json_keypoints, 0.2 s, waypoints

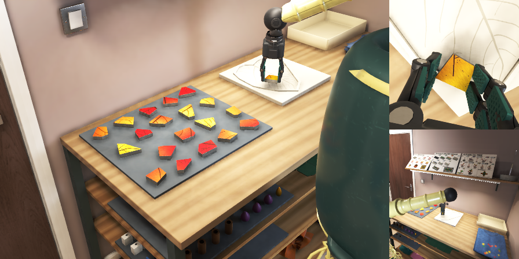R 683 -413 68, 0 0 -100, -82 -57 0, 50. Base. Camera -217 861 855, 60 -57 -56, -70 -71 -3
{"arm": {"points": [682.3, -412.1, 188.2, 711.6, -392.5, 68.2, 653.8, -432.8, 68.2]}, "base": [0.0, 0.0, 0.000]}

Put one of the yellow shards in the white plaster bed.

{"arm": {"points": [683.2, -413.6, 186.6, 708.9, -396.4, 66.6, 658.3, -431.7, 66.6]}, "base": [-0.1, 0.0, -0.001]}
